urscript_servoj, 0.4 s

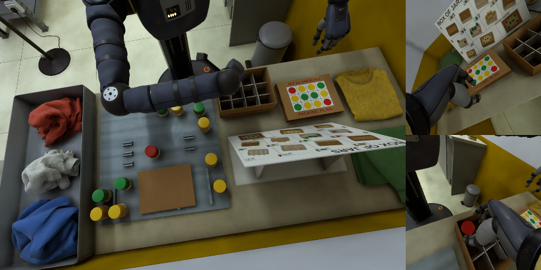R joints 83 19 -85 92 123 -76 -39, 385 43 103, -31 -11 -94, -40 92 2, 38, tips 15 10 124, 15 84 125, 6 44 74, -10 40 66, -21 40 59. L joints 77 88 -67 116 87 -62 10, 473 378 152, 0 0 -100, -94 33 0, 13, tips 15 -27 124, 15 -66 125, 7 -44 74, -10 -40 66, -22 -39 59. Torso joints 579. Base. Camera 729 -193 733, -27 8 -96, 47 88 -6
servoj([1.4568, 0.3342, -1.4805, 1.6019, 2.1436, -1.3183, -0.6811]) # right
rq_move(153) # right
set_thumb([0.015, 0.010, 0.124]) # right
set_index([0.015, 0.084, 0.125]) # right
set_middle([0.006, 0.044, 0.074]) # right
set_ring([-0.010, 0.040, 0.066]) # right
set_little([-0.021, 0.040, 0.059]) # right
servoj([1.3356, 1.5367, -1.1692, 2.0304, 1.5271, -1.0890, 0.1828]) # left
rq_move(221) # left
set_thumb([0.015, -0.027, 0.124]) # left
set_index([0.015, -0.066, 0.125]) # left
set_middle([0.007, -0.044, 0.074]) # left
set_ring([-0.010, -0.040, 0.066]) # left
set_little([-0.022, -0.039, 0.059]) # left
set_torso([0.579])
set_base([0.000, 0.000, 0.0000])

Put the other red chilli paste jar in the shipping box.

servoj([1.5060, 0.5958, -1.4936, 1.8031, 2.0482, -1.2178, -0.5966]) # right
rq_move(140) # right
set_thumb([0.015, 0.007, 0.124]) # right
set_index([0.015, 0.086, 0.125]) # right
set_middle([0.006, 0.044, 0.073]) # right
set_little([-0.021, 0.039, 0.060]) # right
servoj([1.3350, 1.5378, -1.1695, 2.0303, 1.5276, -1.0877, 0.1817]) # left
set_ring([-0.010, -0.041, 0.065]) # left
set_base([0.000, 0.000, 0.0004])
